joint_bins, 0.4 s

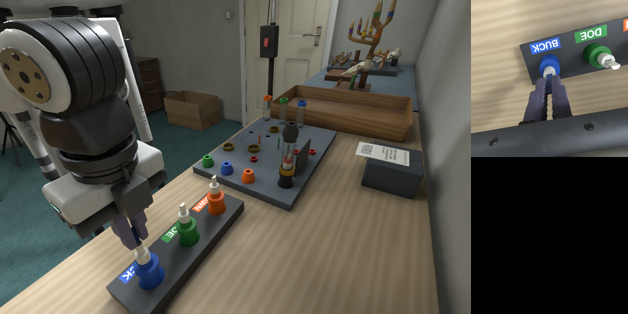R joints 73 104 -84 90 -75 101 17, 707 -244 135, -8 0 -100, -2 100 0, 8. Torso joints 541. Camera 947 -325 387, -50 68 -54, 82 57 -4

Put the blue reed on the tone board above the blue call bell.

128 127 127 129 127 127 128 49 128
